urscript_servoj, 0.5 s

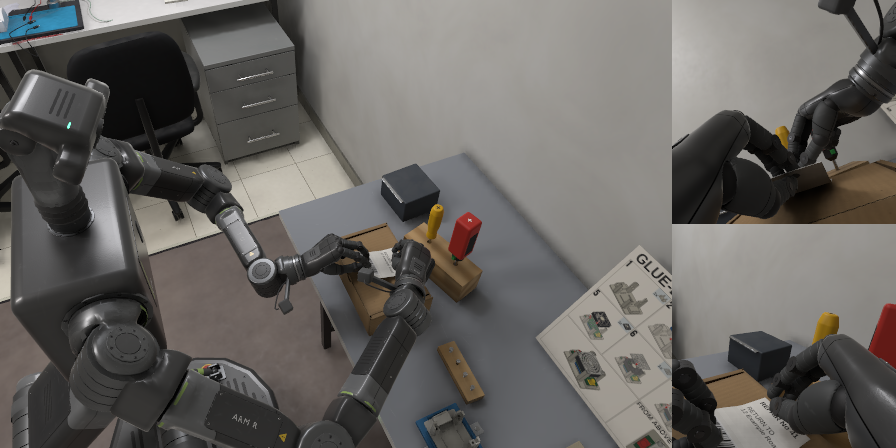R joints 58 36 -63 81 108 -26 -19, 587 -40 112, 6 67 -74, 75 45 47, 0, tips 16 44 124, 24 54 125, 6 50 126, -10 41 61, -21 40 55. L joints 44 20 -84 103 -58 -74 106, 508 -33 111, 87 -24 -44, -47 -10 -88, 0, tips 15 -42 123, 23 -51 125, 6 -53 123, -10 -42 56, -22 -42 51. Torso joints 281. Base. Camera 193 -627 1033, 25 60 -76, 93 -38 1
servoj([1.0107, 0.6233, -1.0963, 1.4122, 1.8780, -0.4590, -0.3305]) # right
rq_move(255) # right
set_thumb([0.016, 0.044, 0.124]) # right
set_index([0.024, 0.054, 0.125]) # right
set_middle([0.006, 0.050, 0.126]) # right
set_ring([-0.010, 0.041, 0.061]) # right
set_little([-0.021, 0.040, 0.055]) # right
servoj([0.7620, 0.3439, -1.4644, 1.7977, -1.0201, -1.2888, 1.8471]) # left
rq_move(255) # left
set_thumb([0.015, -0.042, 0.123]) # left
set_index([0.023, -0.051, 0.125]) # left
set_middle([0.006, -0.053, 0.123]) # left
set_ring([-0.010, -0.042, 0.056]) # left
set_little([-0.022, -0.042, 0.051]) # left
set_torso([0.281])
set_base([0.000, 0.000, 0.0000])

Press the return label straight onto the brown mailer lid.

servoj([0.9846, 0.6218, -1.1000, 1.4228, 1.8677, -0.4372, -0.3375]) # right
set_thumb([0.015, 0.047, 0.123]) # right
set_index([0.024, 0.052, 0.124]) # right
set_middle([0.007, 0.048, 0.125]) # right
set_ring([-0.010, 0.042, 0.060]) # right
set_little([-0.021, 0.040, 0.054]) # right
servoj([0.7457, 0.3419, -1.4771, 1.7742, -1.0462, -1.2888, 1.8761]) # left
set_thumb([0.017, -0.062, 0.114]) # left
set_index([0.020, -0.038, 0.119]) # left
set_middle([0.005, -0.045, 0.118]) # left
set_little([-0.021, -0.041, 0.051]) # left
set_base([0.000, 0.000, 0.0003])
